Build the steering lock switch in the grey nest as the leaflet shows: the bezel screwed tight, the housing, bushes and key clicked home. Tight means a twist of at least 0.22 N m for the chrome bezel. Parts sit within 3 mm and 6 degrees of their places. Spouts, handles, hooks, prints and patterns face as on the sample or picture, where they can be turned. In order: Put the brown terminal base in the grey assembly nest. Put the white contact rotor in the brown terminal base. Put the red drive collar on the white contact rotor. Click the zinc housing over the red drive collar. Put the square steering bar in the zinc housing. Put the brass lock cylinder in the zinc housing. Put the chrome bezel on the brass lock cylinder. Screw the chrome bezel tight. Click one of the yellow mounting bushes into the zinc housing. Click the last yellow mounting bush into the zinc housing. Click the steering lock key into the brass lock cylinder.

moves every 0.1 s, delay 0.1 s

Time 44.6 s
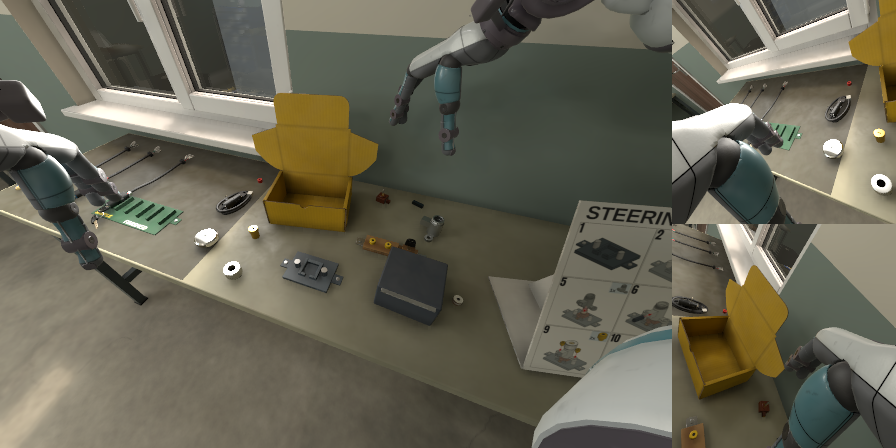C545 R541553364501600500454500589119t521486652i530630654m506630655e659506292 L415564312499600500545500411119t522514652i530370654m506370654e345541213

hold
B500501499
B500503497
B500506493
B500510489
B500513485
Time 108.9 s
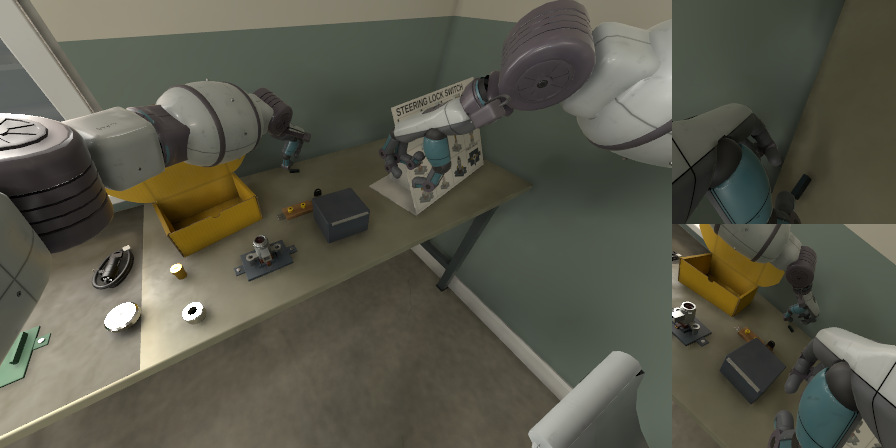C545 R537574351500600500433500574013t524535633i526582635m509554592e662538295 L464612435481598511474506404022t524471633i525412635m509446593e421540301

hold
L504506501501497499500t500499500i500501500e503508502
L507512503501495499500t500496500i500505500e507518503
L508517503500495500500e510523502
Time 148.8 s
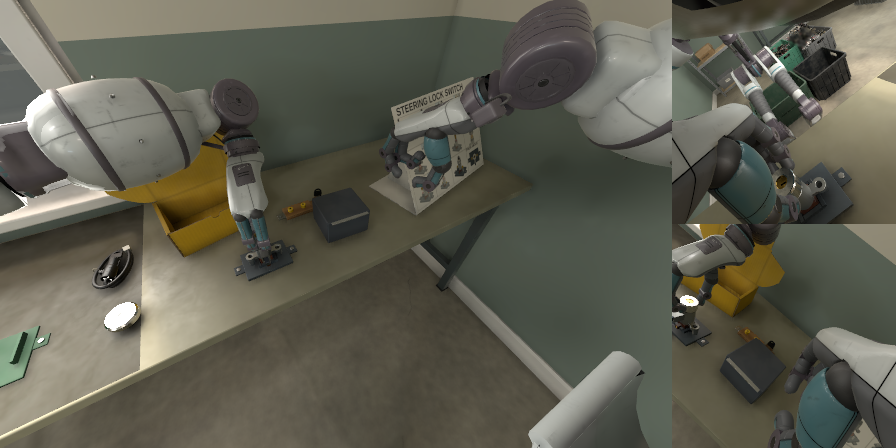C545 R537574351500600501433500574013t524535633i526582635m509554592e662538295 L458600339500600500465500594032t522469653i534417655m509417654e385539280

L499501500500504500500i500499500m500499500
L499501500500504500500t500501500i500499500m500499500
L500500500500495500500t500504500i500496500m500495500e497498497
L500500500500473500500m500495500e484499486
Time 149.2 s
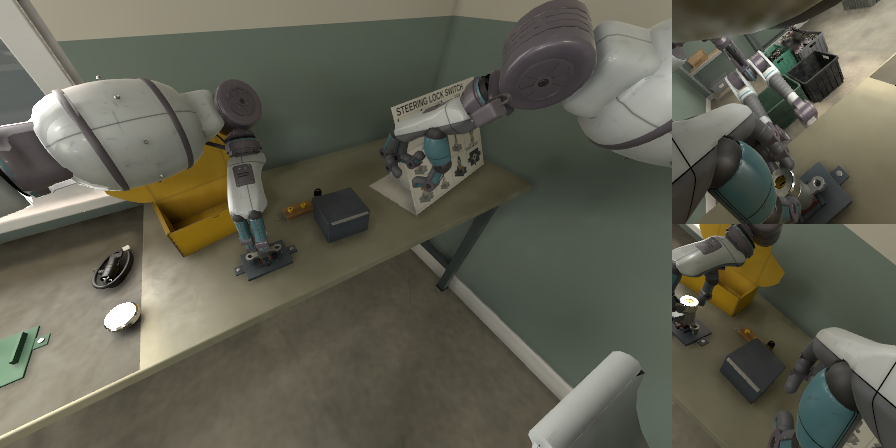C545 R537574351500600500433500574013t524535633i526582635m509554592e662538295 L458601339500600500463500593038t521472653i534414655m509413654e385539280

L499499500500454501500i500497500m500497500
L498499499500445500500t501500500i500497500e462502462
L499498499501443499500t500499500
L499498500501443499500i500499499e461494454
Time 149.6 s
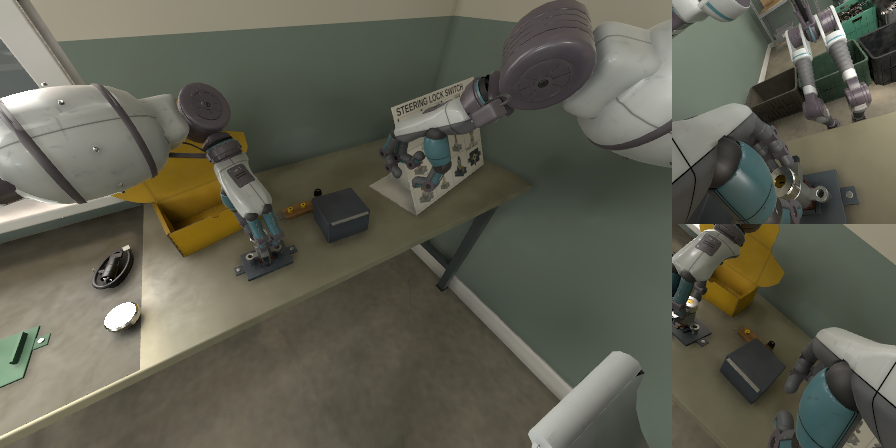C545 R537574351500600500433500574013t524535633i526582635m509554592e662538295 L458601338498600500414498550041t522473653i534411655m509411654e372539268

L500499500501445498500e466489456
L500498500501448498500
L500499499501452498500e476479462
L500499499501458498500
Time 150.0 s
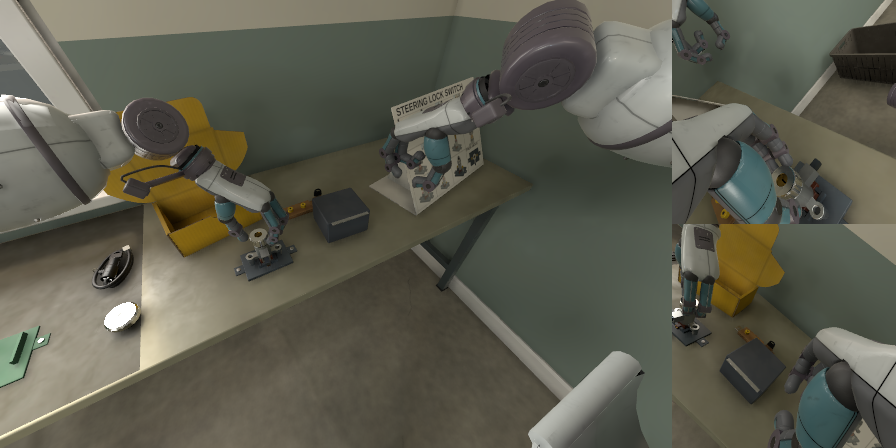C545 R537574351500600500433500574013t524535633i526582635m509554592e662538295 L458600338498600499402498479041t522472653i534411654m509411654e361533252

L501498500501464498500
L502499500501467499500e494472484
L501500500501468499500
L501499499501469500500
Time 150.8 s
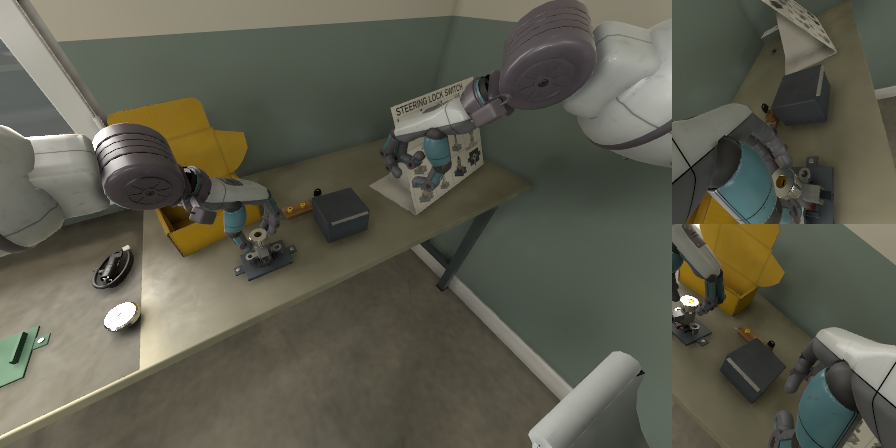C545 R537574351500600500433500574013t524535633i526582635m509554592e662538295 L459600338499600499459498409041t521472653i534411654m509411654e357527245

L501498501501461500500e508553516
L501501500501475501500e508538514
L500499501501490501500
hold
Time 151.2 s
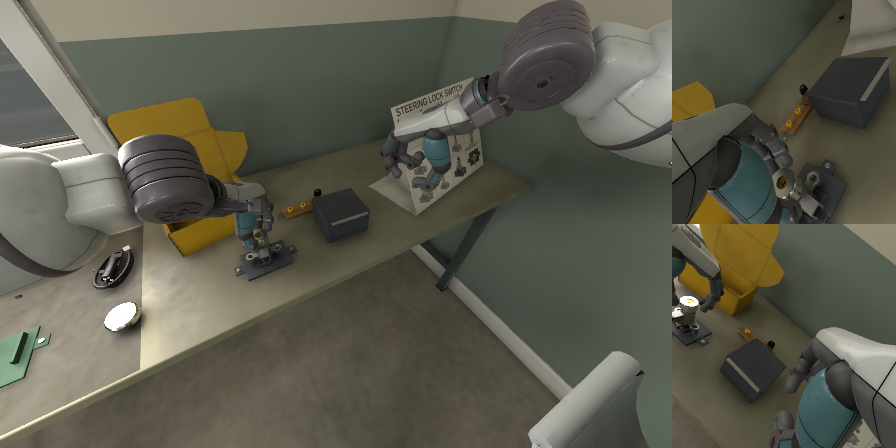C545 R537574351500600500433500574013t524535633i526582635m509554592e662538295 L459600338500600500495500400041t521472653i534411654m509411654e359543249

hold
hold
Li500499500
L500500500500502500500t500497500i500503500m500503500
L500500500499503500500t500496500i500504500m500505500
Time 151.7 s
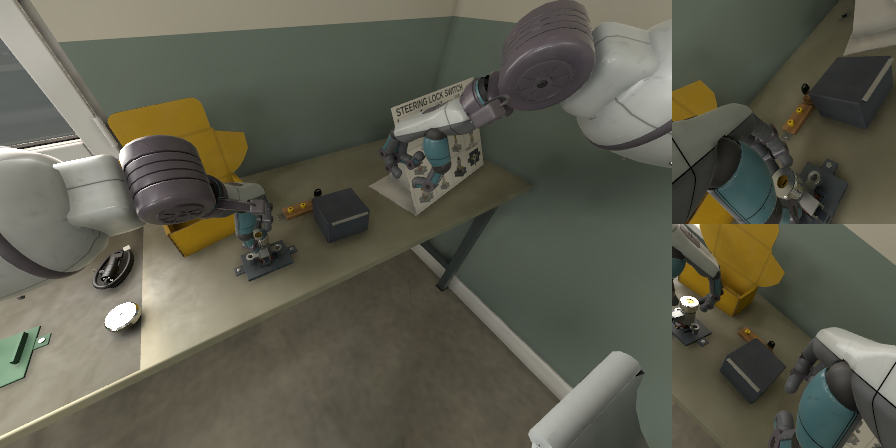C545 R537574351500600500433500574013t524535633i526582635m509554592e662538295 L459600338500600500494500400041t521472653i534411654m509411654e359543249

L500500500499504500500t500496500
L500500500500504500500t500497500i500504500m500505500
L500500500500504500500t500501500i500504500m500505500
L500500500500506500500i500504500m500499500
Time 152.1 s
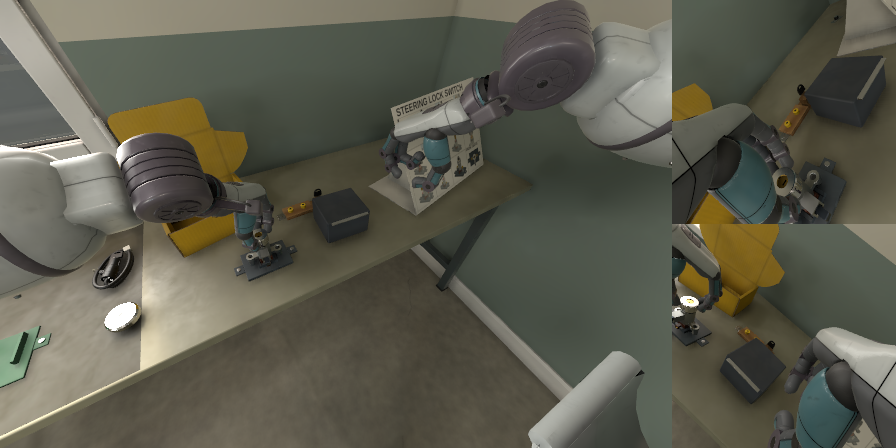C545 R537574351500600500433500574013t524535633i526582635m509554592e662538295 L459600338499600500489499401032t522469653i534416654m509417655e358543248

L500501500500519500500t500496499i499500500m500501499e495491491
L500501499500533500500t500488498i499502500m500503499e493469487
L499500500500538499500t501484497i499505499m499507498e496454490
L499499501500536499500t500485496i500507498m499508497e499458494
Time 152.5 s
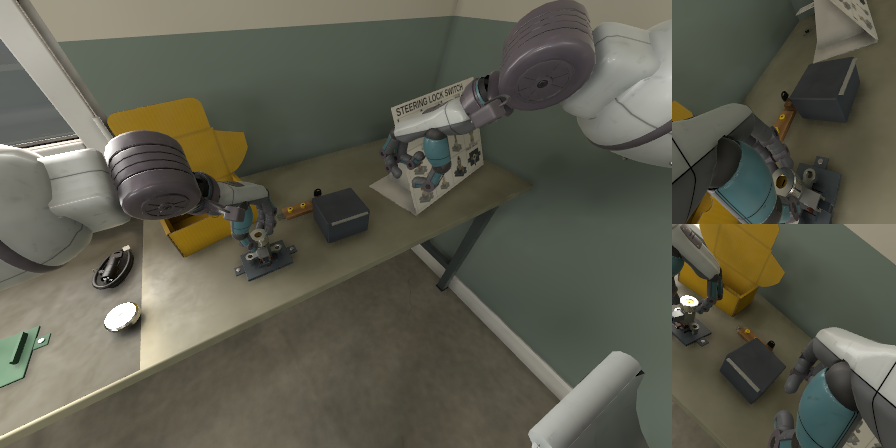C545 R537574351500600501433500574013t524535633i526582635m509554592e662538295 L459601338498600499458499409031t522467653i533416655m509416654e357532245

L499499501500533499500
L499499501500533499500t500485496i499508498m500510497e502501504
L499501500500533499500
L499499501500534499500
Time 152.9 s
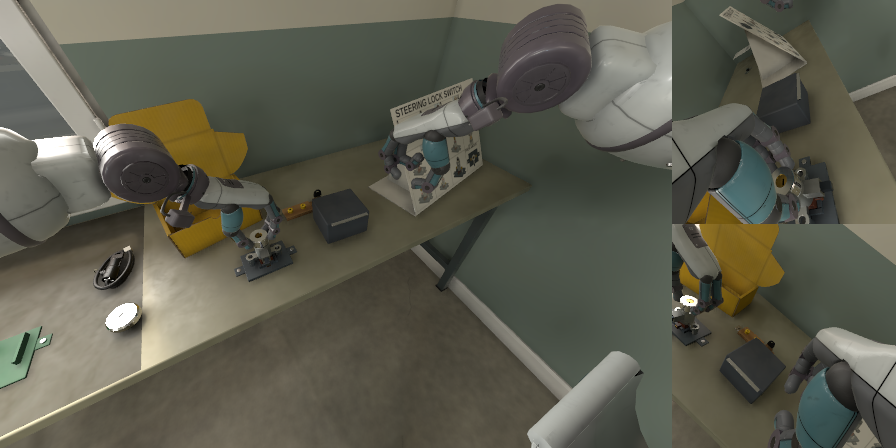C545 R537574351500600500433500574013t524535633i526582635m509554592e662538295 L459600338499600500421499439029t522467653i534417654m509417654e357530246

L500500501499535500500e508522516
L500501500499540500500
L500500500499544500500e520520532
L500501500499548500500
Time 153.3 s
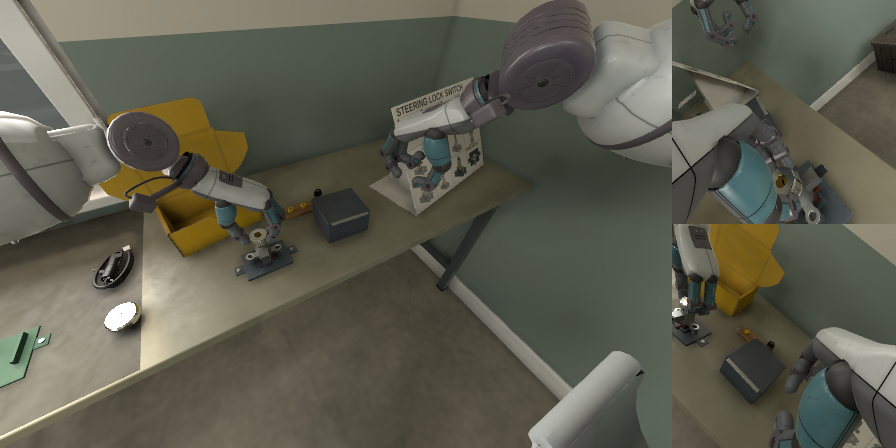C545 R537574352500600501433500574013t524535633i526582635m509554592e662538295 L458601338499600501401500487029t522467653i534417654m509417654e362540254

L501500501499551500500e531510543
L501501501499553501500
L501500500499554501500e538500544
L501501500499554501500
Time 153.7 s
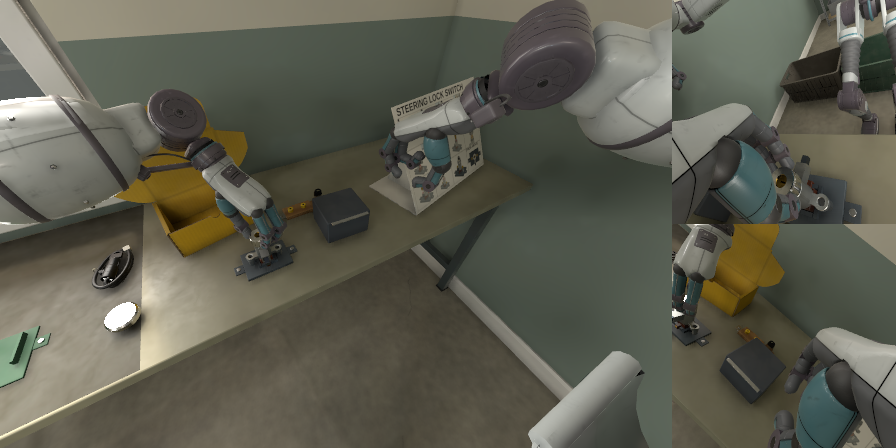C545 R537574351500600501433500574013t524535633i526582635m509554592e662538295 L458601338501600501417500555029t522467653i534417654m509417654e374543270

L501500500499553502500e538494537
L501500500499537502500t499485496m500509497
L501500500499517502500
Lt499486497i499506498m500508497
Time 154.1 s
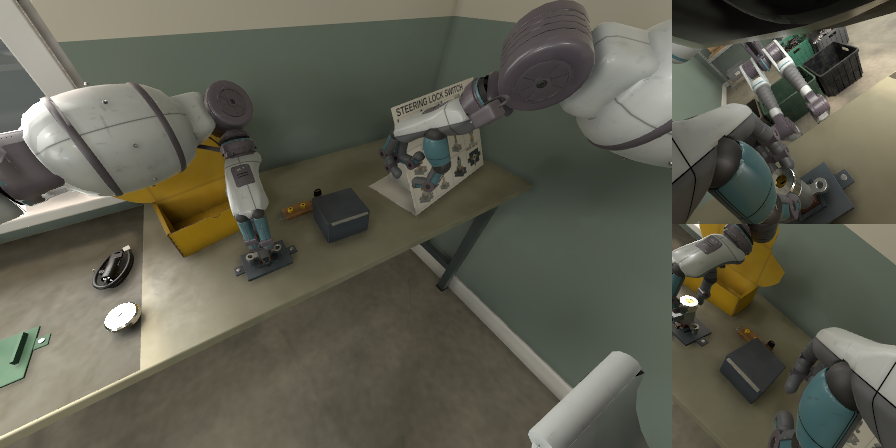C545 R537574351500600500433500574013t524535633i526582635m509554592e662538295 L458601339501600500463500593029t522467653i534417654m509417654e384542280

Lt499488498i499505499m500507498
Lt499489498m500506498
Li500504499
Lt500494499i500502499m500504499
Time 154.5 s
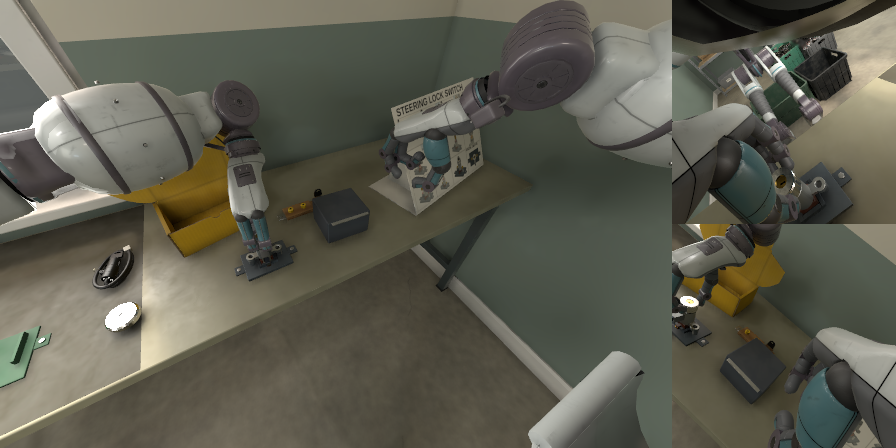C545 R537574351500600500433500574013t524535633i526582635m509554592e662538295 L458601339500600500464500593030t521468653i533418654m509417654e385542280

L500500500500502500500t500499500i500501500m500501500
L500500500500504500500t500501500i500499500m500499500e502496502
L500501500500504500500e503492503
L500501500500504500500i500499500m500499500e503489503
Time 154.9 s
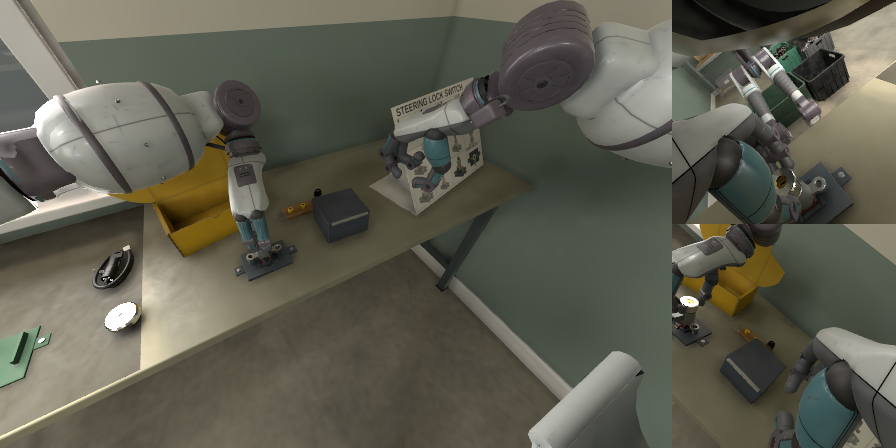C545 R537574351500600500433500574013t524535633i526582635m509554592e662538295 L458600339500600500467500595033t522470653i534416654m509416655e386540281

L500500500500504500500t500501500i499499500m500499500e502488501
L500500500500493500500t500503500i499496500m500496500e497491498
L500500500500470500500t500504500i500497500m500496500
L498499499500452500500t500502500
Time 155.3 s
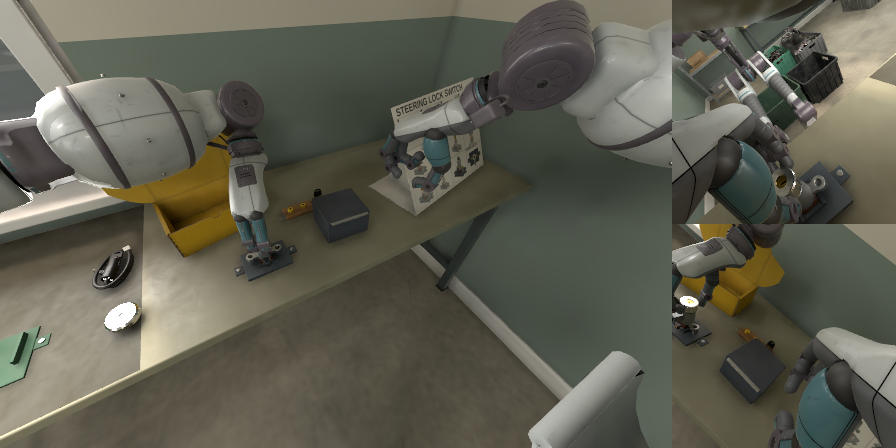C545 R537574351500600500433500574013t524535633i526582635m509554592e662538295 L459601339499600499462500593038t522472653i533414654m509413655e383537279

L497498499500444499500i500499500
L498498499500443499500i500499500e460503456
L499499499501443499500
L500497500501445499500e465488454
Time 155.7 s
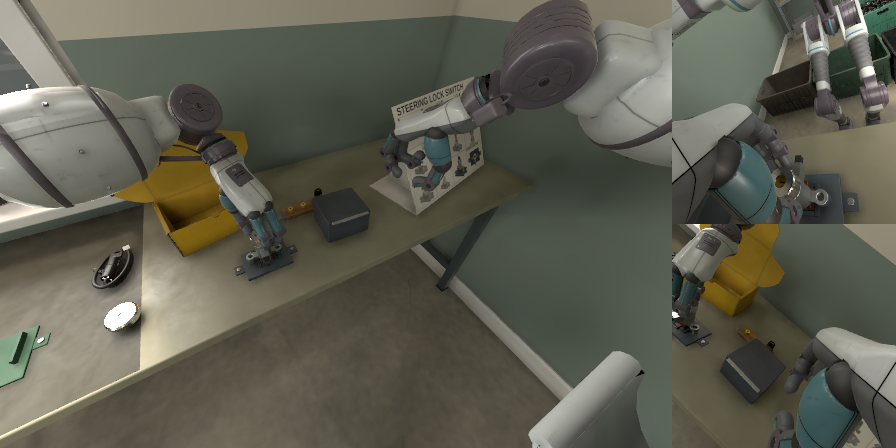C545 R537574351500600501433500574013t524535633i526582635m509554592e662538295 L458601338498600499408499540041t522473653i533412654m509412655e369538263

L500499499501449498500
L500498500501453498500e478478465
L500499500501460498500
L501498500502465499500e491473480
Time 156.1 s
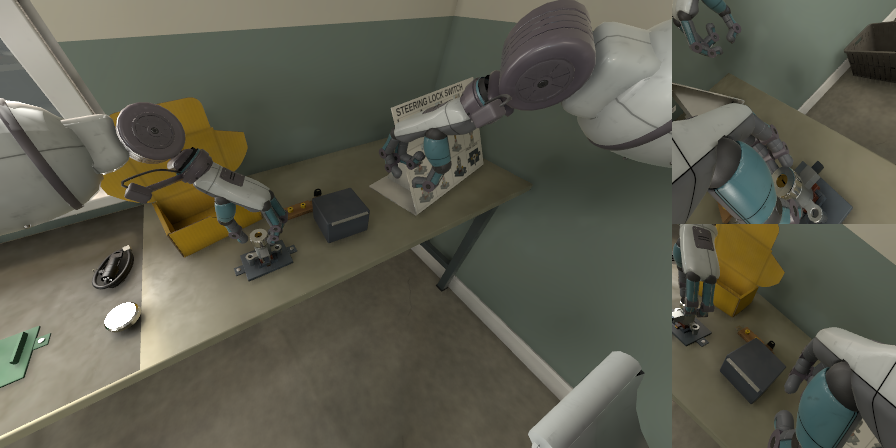C545 R537574351500600500433500574013t524535633i526582635m509554592e662538295 L458600338499600499404498471041t522473653i534412654m509412655e360530249

L501499499502468499500
L501499499501469499500e499470490
L501500499501470499500
Re500500500 L501500499500470500500e499495496
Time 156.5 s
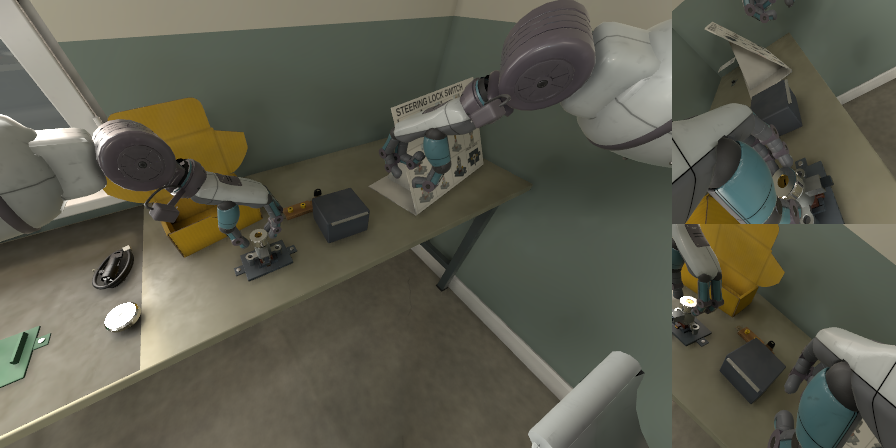C545 R537574351500600500433500574013t524535633i526582635m509554592e662538295 L459600338500600499427499432041t522473653i534412654m509412655e359518245

L501500499500471500500e496519498
L501501500500468500500e495540502
L500501501501462500500e498552507
L500501501501459501500e506551516
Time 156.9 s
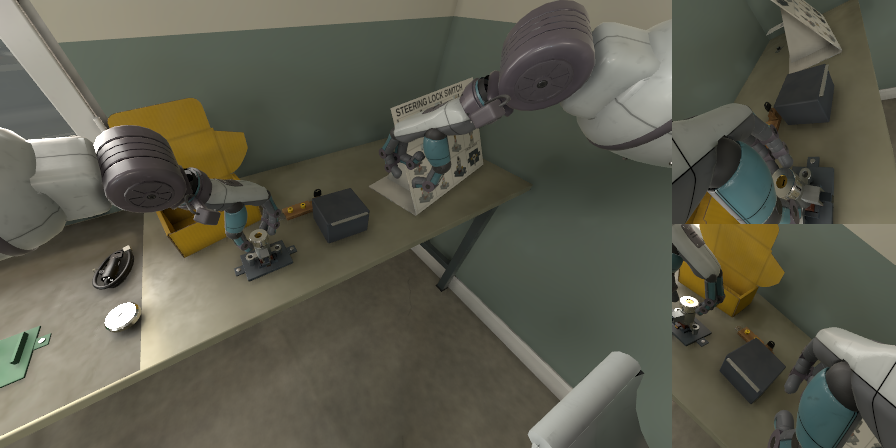C545 R537574351500600500433500574013t524535633i526582635m509554592e662538295 L459600338500600499463499407041t522473653i534412654m509412655e357532246

L500498501501472501500
L501499500501488501500
hold
hold
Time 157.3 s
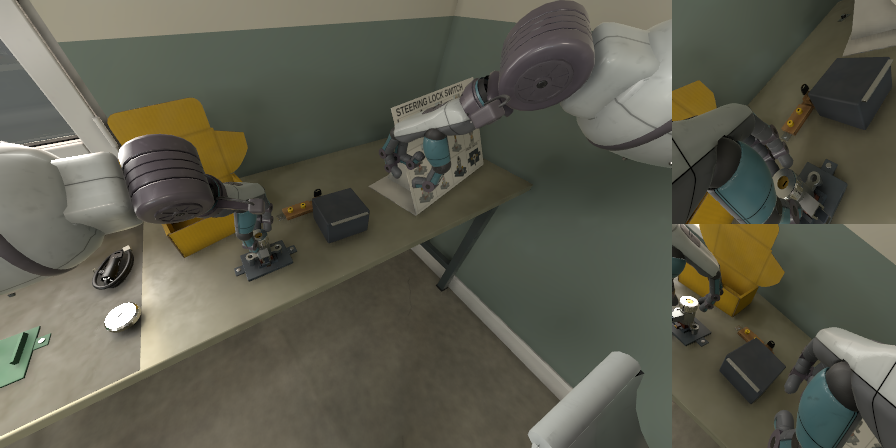C545 R537574351500600500433500574013t524535633i526582635m509554592e662538295 L459600338500600500495500400041t522473653i534412654m509412655e359539249

hold
hold
L500500500500501500500t500496500i500503500m500504500
L500500500500503500500t500494500i500505500m500506500
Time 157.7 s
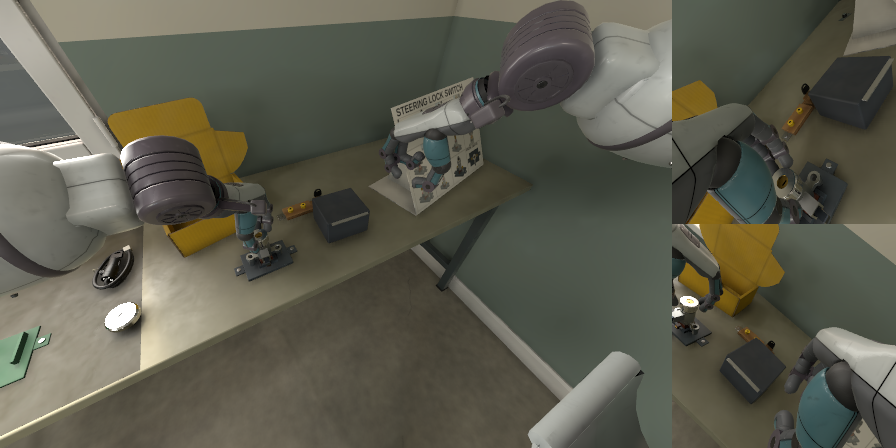C545 R537574351500600500433500574013t524535633i526582635m509554592e662538295 L459600338500600500494500400037t522471653i534414654m509414655e359539249

L500500500500504500500
L500500500500504500500t500499500i500505500m500506500
L500500500500504500500i500501500m500501500
L500500500500506500500t500493498i500502499m500503498
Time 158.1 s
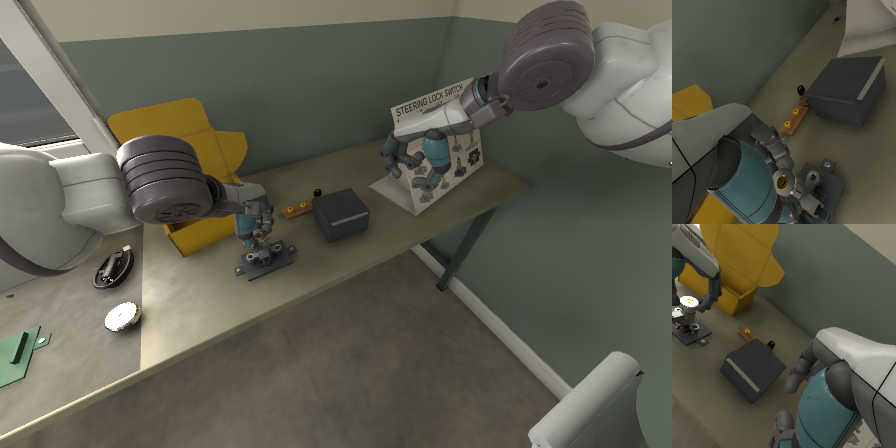C545 R537574351500600500433500574013t524535633i526582635m509554592e662538295 L459600338499600500489500401032t522470654i534417655m509417655e358539248

L500501500500518500500t500485497i499504499m500505498e495495491
L499501500500530500500t501482496i499507498m500508497e492488486
L498500500500537500500t500484496
L499500500500537499500i499508498m500509497
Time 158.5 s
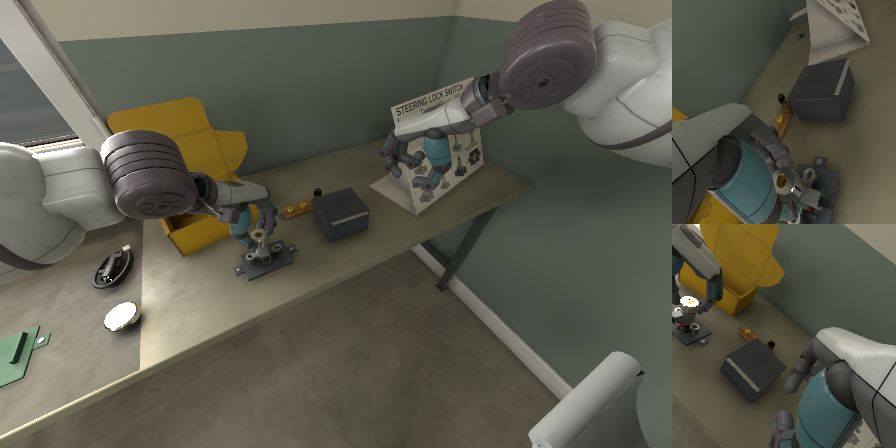C545 R537574351500600501433500574013t524535633i526582635m509554592e662538295 L459600338499600500455499411029t522467653i534417654m509417655e356535244

L499500501500535499500
L499500501499534499500
L499500500499535499500e505505509
L500500500500535499500e508505514
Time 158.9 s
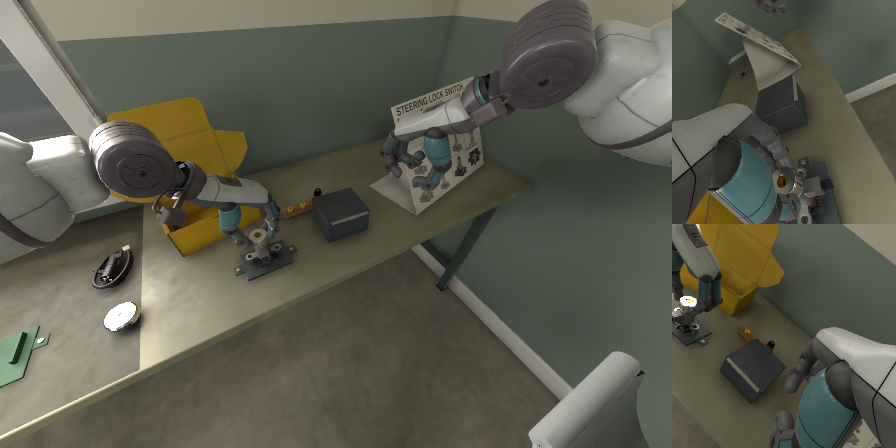C545 R537574351500600501433500574013t524535633i526582635m509554592e662538295 L458600338500600500418500443029t522467653i534417654m509417654e357537245

L500501501500537500500
L500501501499541500500
L500501500499544500500e521517533
L500501500499548501500
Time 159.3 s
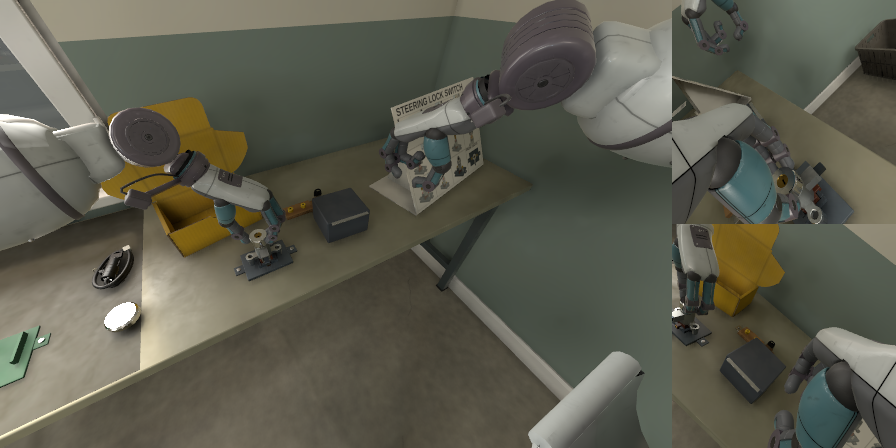C545 R537574351500600501433500574013t524535633i526582635m509554592e662538295 L458600338500600501400500496029t522467653i534417654m509417654e362544254

L500501500499551501500e531508542
L500501500499553501500e536504545
L500501501499554501500
L501501500499554502500e540496543
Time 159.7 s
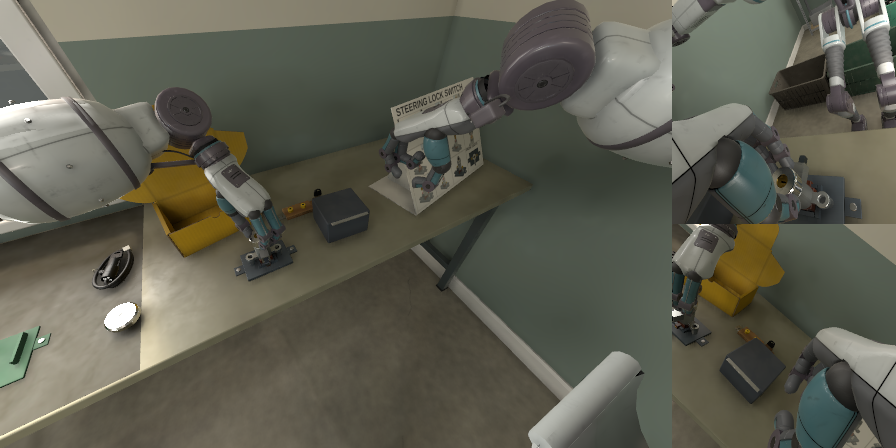C545 R537574351500600501433500574013t524535633i526582635m509554592e662538295 L458601339502600501423501564029t522467653i534417654m509417654e375547270

L501501500499551502500e537487537
L500501500500535502500e524484523
hold
hold
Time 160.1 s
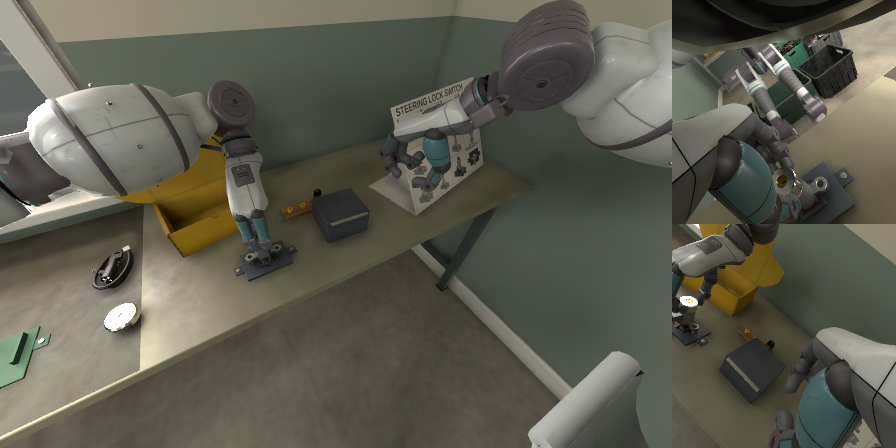C545 R537574351500600500433500574013t524535633i526582635m509554592e662538295 L458601339501600500463500593029t522467653i534417654m509418654e384543280

hold
L500501500499502501500t500487497i499506499m500506498
L500501500499503501500t500495499i500502499m500503499
L500501500500504501500t500501500i500499500m500499500e503494503
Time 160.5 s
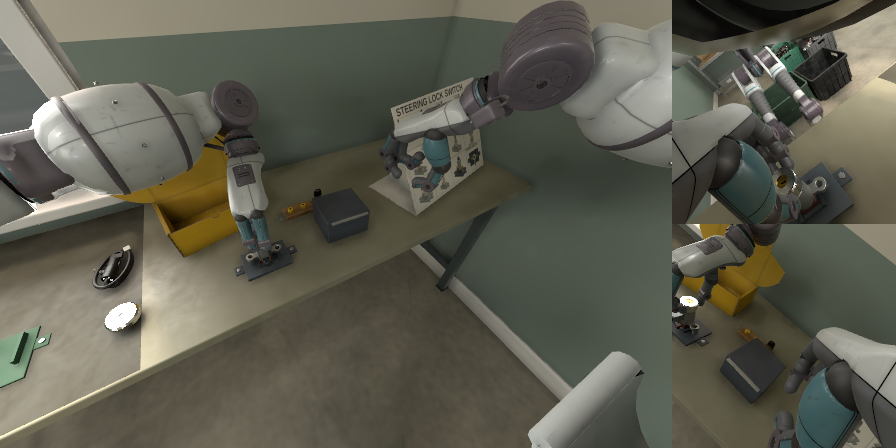C545 R537574351500600500433500574013t524535633i526582635m509554592e662538295 L458601339500600499466501594030t522468653i534417654m509417654e385542280

L499501500500504501500e502489502
L499500500500503500500i500499500m500499500e502488502
L500500500500499500500t500501500i500499500m500499500e500489500
L500500500501480500500t500502500i500497500m500497500e488494490
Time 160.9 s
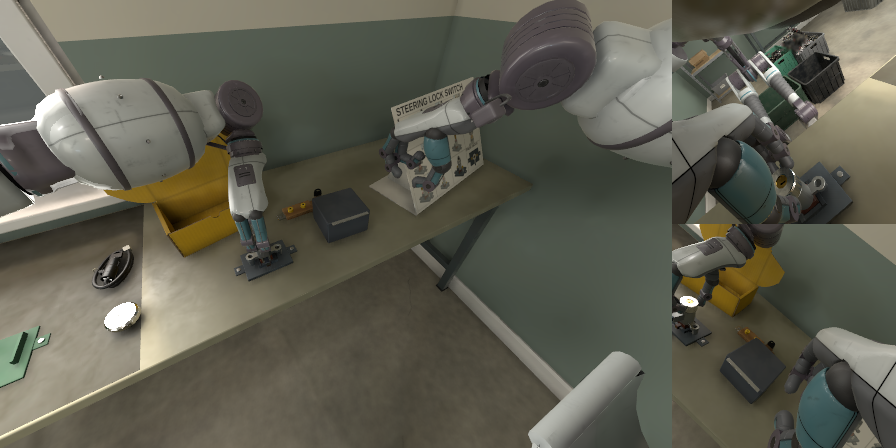C545 R537574351500600501433500574013t524535633i526582635m509554592e662538295 L458600339500600499468501595034t522469653i534416654m509415655e386538281

L499500499500459501500t500503500i500497500m500497500
L497499499500446500500t500503500i500498500
L498499499501443499500t500501500i500499500m500498500
L499499500501443499500i500499500e460502454
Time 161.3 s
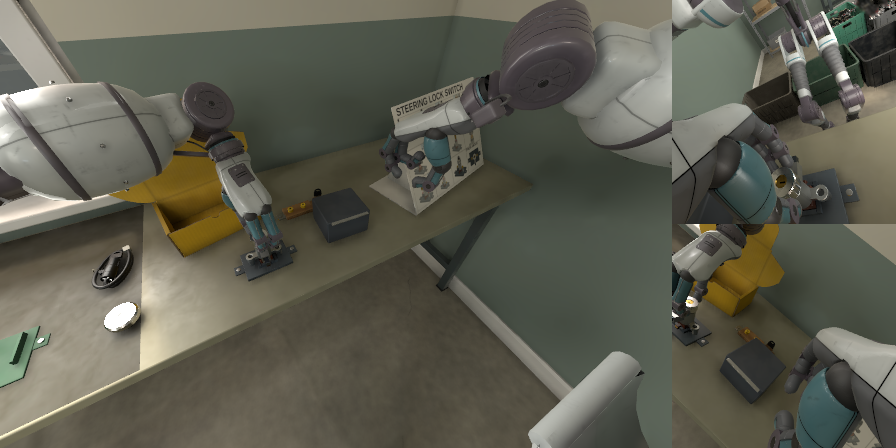C545 R537574351500600500433500574013t524535633i526582635m509554592e662538295 L458601338498600500417499555039t522472653i534413654m509412655e374539269

L500498500501444499500
L500498500501448499500e469486457
L500499499501452498500
L500498500502457498500e481476468
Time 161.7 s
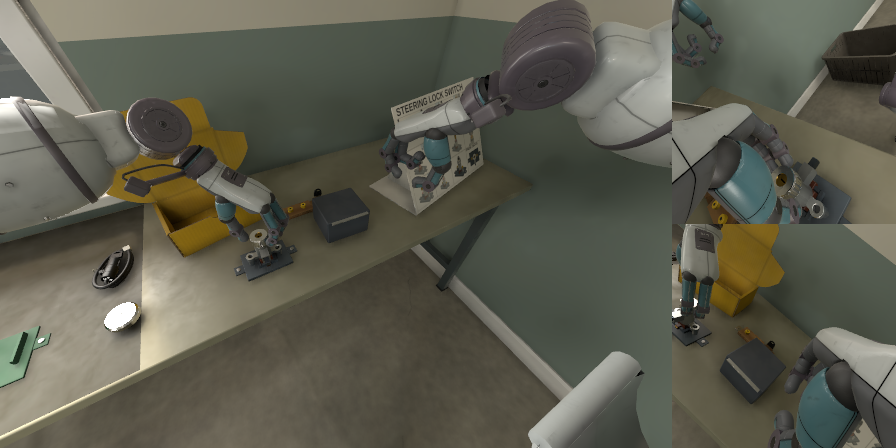C545 R537574351500600500433500574013t524535633i526582635m509554592e662538295 L458601339498600499401497485040t522472653i534412654m509412655e361535253

L501499499501462499500
L501499500501466499500
L501499500501468499500e496473487
L501499500501469499500
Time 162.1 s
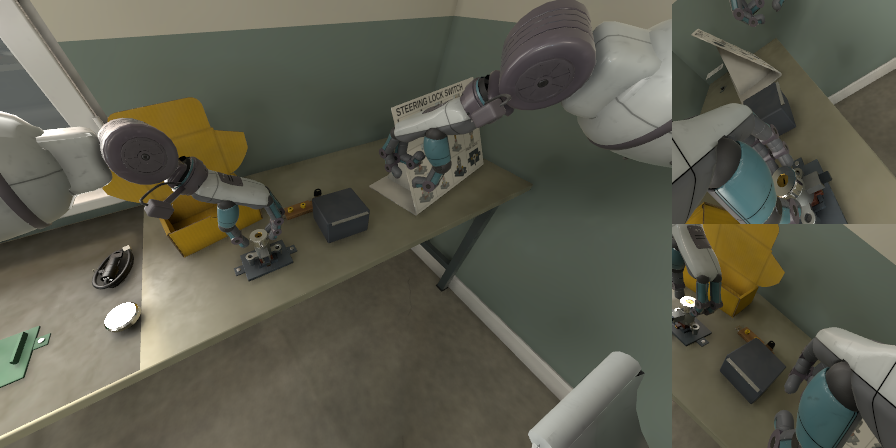C545 R537574351500600500433500574013t524535633i526582635m509554592e662538295 L458601338499600499421498439040t522472653i534412654m509412655e358524246

L501499499501470500500e499490495
L501501498501470500500e496514496
Re500501500 L501501500501467500500e496536501
L500500501501462500500e500551507
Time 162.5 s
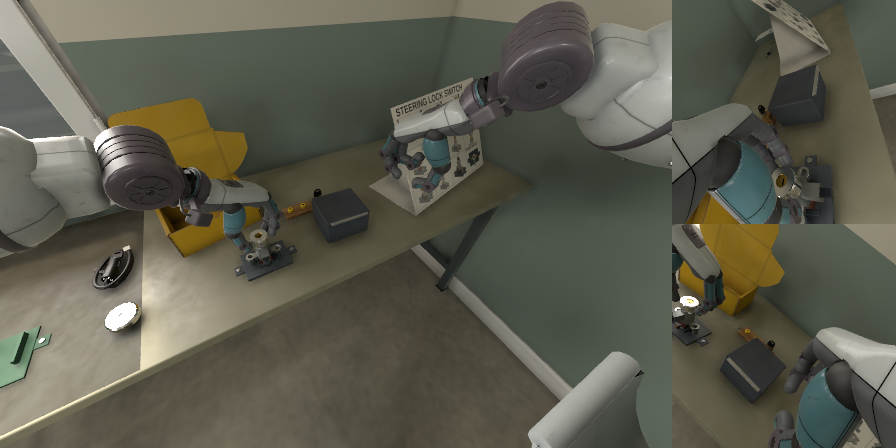C545 R537574352500600501433499574013t524535633i526582635m509554592e662538295 L459601338499600499455499411040t522472653i534412654m509412655e357527245

L500502500500458501500e506555516
L500498501501469501500
L501500500501486501500
hold
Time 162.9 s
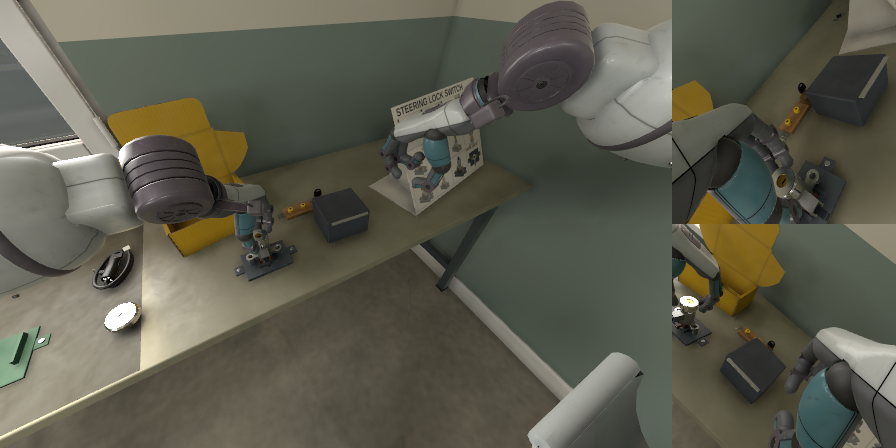C545 R537574351500600500433500574013t524535633i526582635m509554592e662538295 L459601338500600499494499400040t522472653i534412654m509411655e359541249

hold
hold
hold
L500500500500501500500t500497500i500502500m500503500
L500500500500503500500t500495500i500504500m500505500
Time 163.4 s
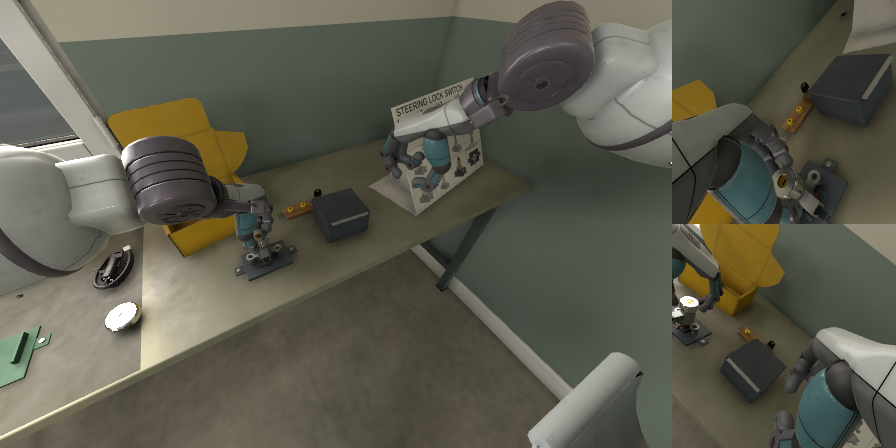C545 R537574351500600500433500574013t524535633i526582635m509554592e662538295 L459601338499600500494499400040t522472653i534412654m509412655e359541249

L500500500500504500500m500505500
L500500500500504500500t500496500i500504500m500505500
L500500500500503500500t500501500i500504500m500502500
L500500500500506500500t500498499i499500500m500502499
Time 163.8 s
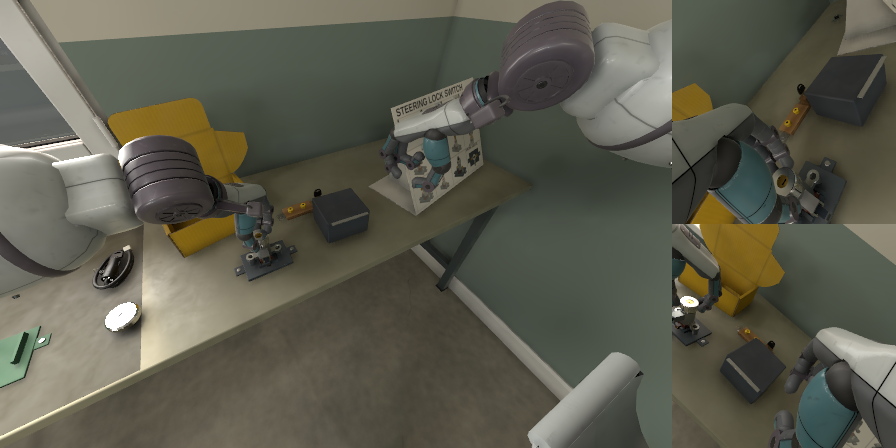C545 R537574351500600500433500574013t524535633i526582635m509554592e662538295 L459601338499600500489500401032t522469653i534416655m509417655e359541249

L500501500500520500500t500491498i499502499m500504498
L500501500500535500500t500484497i499505499m500506498e492478486
L499500500500539500500t500484496i500507498m500507497e495455489
L499499501500536499500i500507498m500508497e499460495
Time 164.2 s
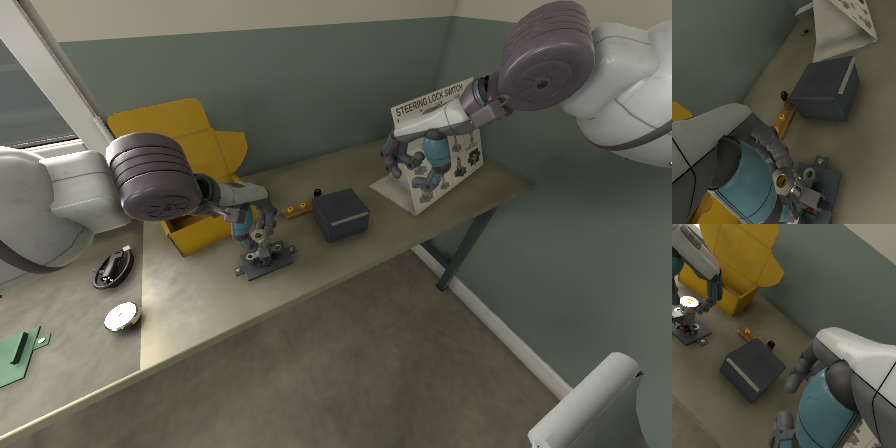C545 R537574351500600500433500574013t524535633i526582635m509554592e662538295 L459601338498600500457499410030t522467653i533416654m509417654e357532245

L500499501500533499500t500485496i499508498
L499500501500533499500e500503501
L499499501500533499500e503505506
L499500501500533499500
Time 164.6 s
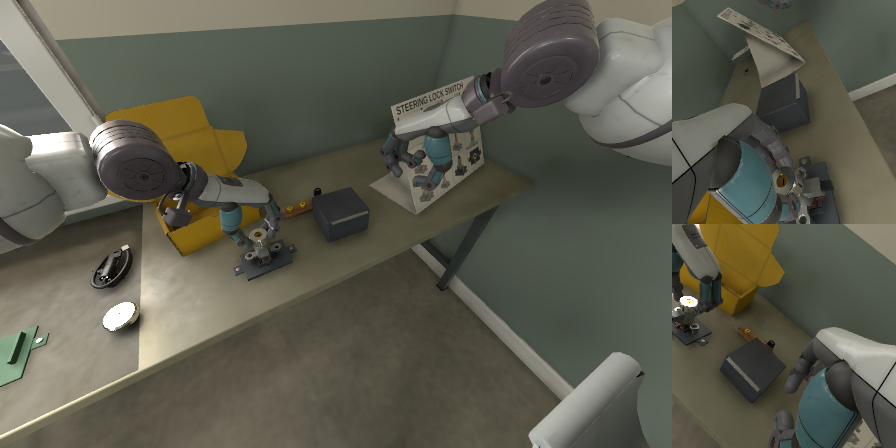C545 R537574351500600501433500574013t524535633i526582635m509554592e662538295 L458601338498600501420499440029t522467653i534417654m509418654e357530245

L500501500499534500500
L500500500499538500500e513522524
L500500501499543501500
L500501501500548501500e524516537
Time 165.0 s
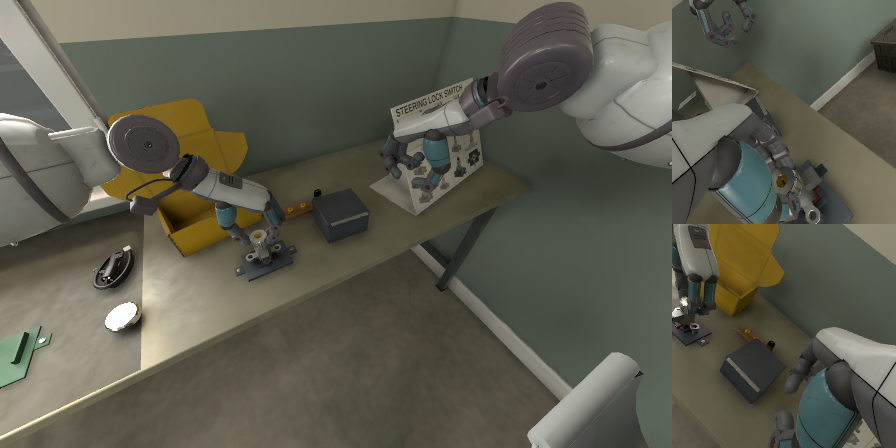C545 R537574351500600500433500574013t524535633i526582635m509554592e662538295 L458601338499600501400499494029t522467653i534417654m509418654e362538254

L501501500500552501500
L501500500499553501500e534506543
L501501500499553501500
L501501501499554502500e539497542
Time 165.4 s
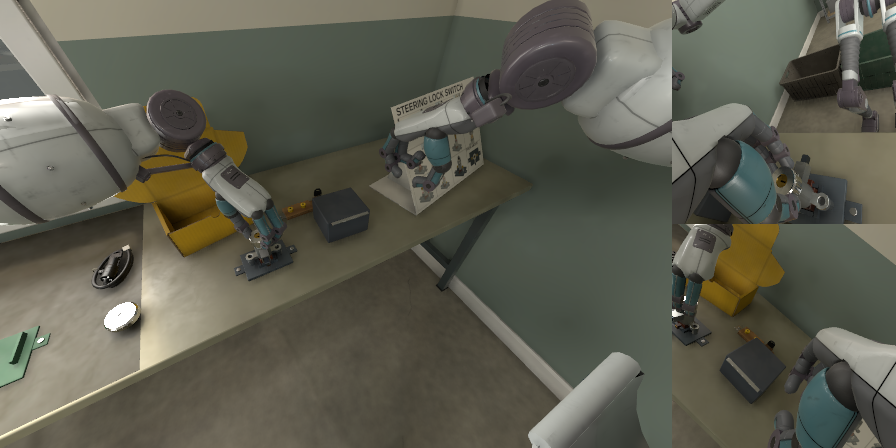C545 R537574351500600501433500574013t524535633i526582635m509554592e662538295 L458601339501600502416500555029t522467653i533417654m509418654e374542269

L501501500499553502500
L501500500499537502500e526493524
L500500500499516502500
hold
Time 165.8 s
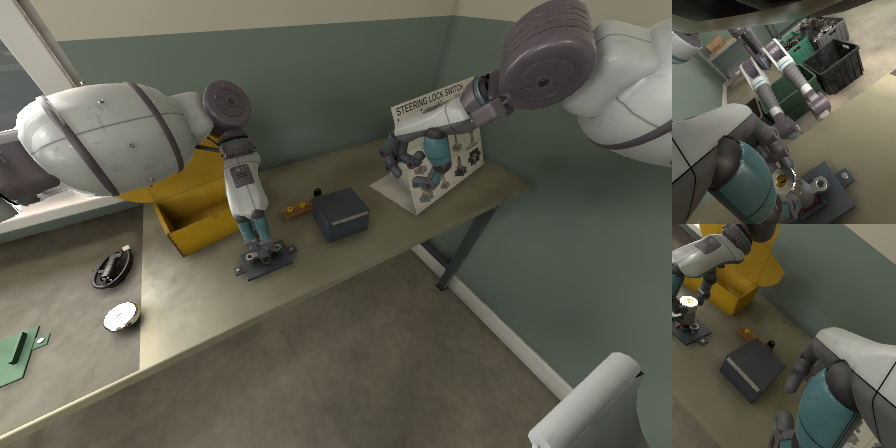C545 R537574351500600500433500574013t524535633i526582635m509554592e662538295 L458601339502600501462500593029t522467653i533417654m509418654e384541279

hold
Lt500486497m500508498
L500501500500502500500t500493498i500503499m500504499
L500501500500503500500t500500499i500499500m500500499
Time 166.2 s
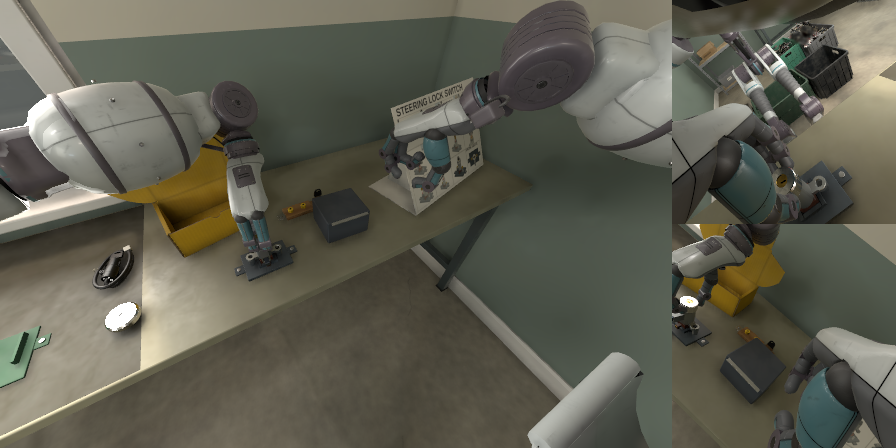C545 R537574351500600500433500574013t524535633i526582635m509554592e662538295 L458601339501600501463500593029t522467653i533417654m509418654e384541280

L500500500500504500500t500501500m500499500
L500500500500504501500i500499500m500499500
L500500500500504501500t500501500i500499500m500499500
L500500500500500500500i500498500m500498500
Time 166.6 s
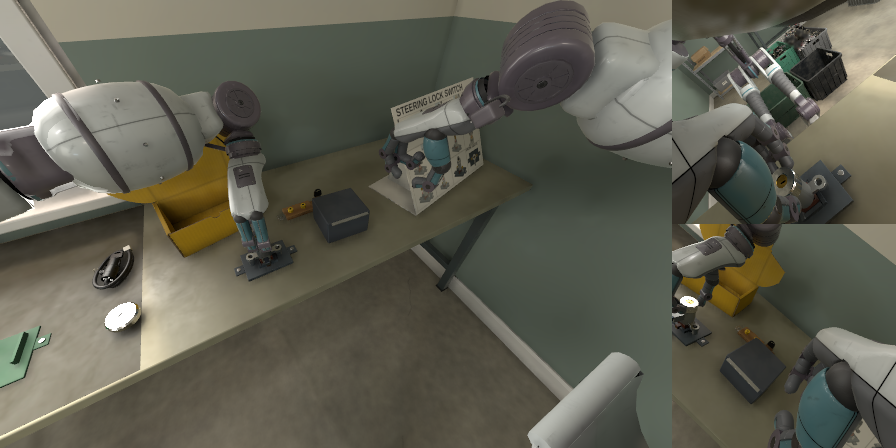C545 R537574351500600500433500574013t524535633i526582635m509554592e662538295 L458601339500600501469499595033t522469653i534415654m509416654e385541281

L499500500500480500500t500502500i500497500m500497500e487502489
L499500499500458500500t500502500i500499500e473503476
L498499499500446500500m500498500
L498498499501443499500i500499500e461500459
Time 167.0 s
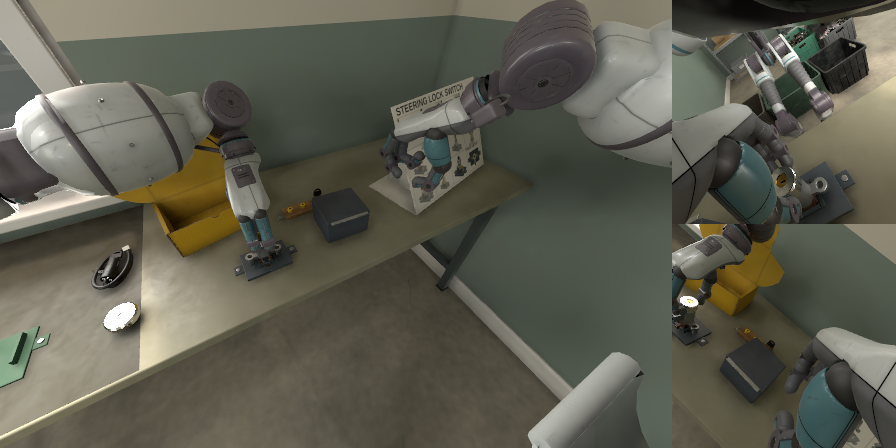C545 R537574351500600500433500574013t524535633i526582635m509554592e662538295 L458601339499600501437499577037t522471653i534413654m509413654e377541273

L499499500501443499500m500499500
L500498500501444498500t499501500e464491454
L500499499501448498500
L499498499501452498500e475481462
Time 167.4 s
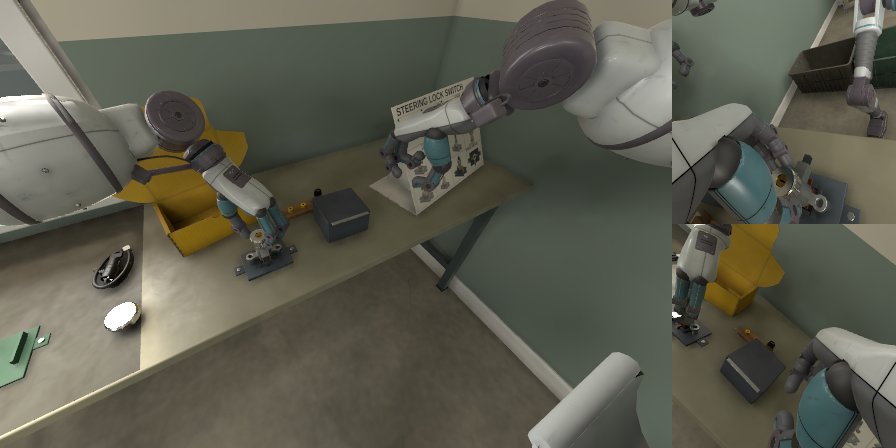C545 R537574351500600500433500574013t524535633i526582635m509554592e662538295 L458601339497600500401497510039t522472653i534412654m509412654e363538256

L500499499501457498500
L501498500502462498500
L501499500502466498500e492474482
L501499500501468499500
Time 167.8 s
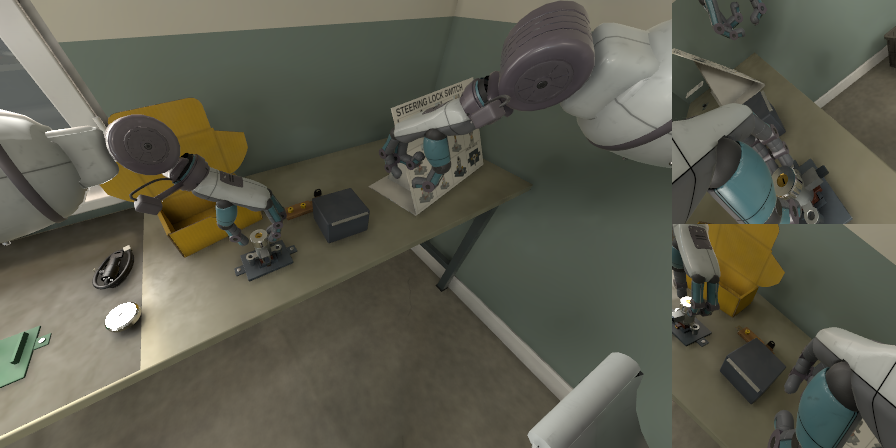C545 R537574351500600500433500574013t524535633i526582635m509554592e662538295 L458601338498600500412498453040t521472653i534412654m509412654e358529247

L501499500501469499500e497482491
L501500499501469499500e496506493
L500501499500469500500e495528497
L500501500500466500500e498542502
